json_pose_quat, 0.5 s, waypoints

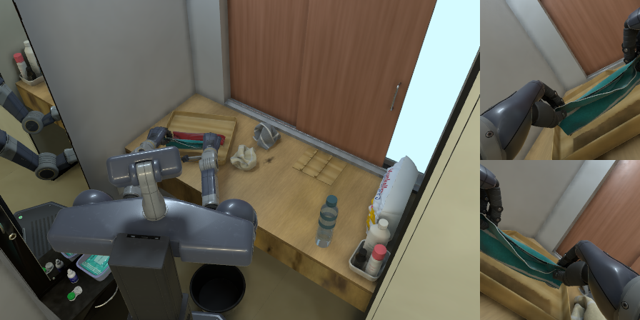R 738 -15 898, 64 10 -76, 76 3 64, 0, tips 15 39 126, 18 56 127, 4 53 126, -13 47 122, -28 49 109. L 755 173 898, 61 -21 -76, -76 13 -64, 0, tips 16 -42 124, 22 -57 126, 4 -55 126, -13 -49 121, -28 -51 109. Base. Camera -649 -307 2235, 69 8 -72, 9 -100 -1
{"right": {"position": [0.738, -0.015, 0.898], "rotation": [0.213, 0.643, 0.684, 0.271], "gripper": 0.000, "thumb": [0.015, 0.039, 0.126], "index": [0.018, 0.056, 0.127], "middle": [0.004, 0.053, 0.126], "ring": [-0.013, 0.047, 0.122], "little": [-0.028, 0.049, 0.109]}, "left": {"position": [0.755, 0.173, 0.898], "rotation": [0.181, -0.590, 0.731, -0.292], "gripper": 0.000, "thumb": [0.016, -0.042, 0.124], "index": [0.022, -0.057, 0.126], "middle": [0.004, -0.055, 0.126], "ring": [-0.013, -0.049, 0.121], "little": [-0.028, -0.051, 0.109]}, "base": [0.000, 0.000, 0.000]}

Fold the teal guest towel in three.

{"right": {"position": [0.775, -0.020, 0.876], "rotation": [0.223, 0.639, 0.681, 0.279], "thumb": [0.018, 0.070, 0.112], "index": [0.019, 0.037, 0.120], "middle": [0.005, 0.044, 0.122]}, "left": {"position": [0.786, 0.170, 0.886], "rotation": [0.190, -0.585, 0.727, -0.305], "thumb": [0.016, -0.051, 0.121], "index": [0.020, -0.048, 0.123], "middle": [0.004, -0.051, 0.124]}}
